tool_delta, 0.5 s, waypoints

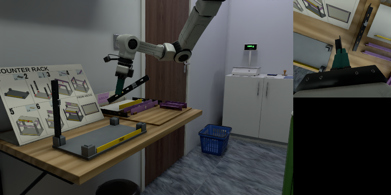R -127 173 1072, -22 97 1, 7 1 100, 2. Base. Camera 318, 0 18 98, 100 0 0

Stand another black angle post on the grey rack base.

R515404512495467561498 B500500500
